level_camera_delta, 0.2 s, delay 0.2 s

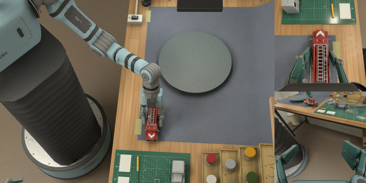R -536 1381 314, 74 59 32, 37 5 -93, 120. L -63 1410 617, -3 91 -42, -100 0 8, 54. Camera 2210, -8 88 47, 100 9 0

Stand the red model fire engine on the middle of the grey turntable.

R500500500 L501482501500500500490
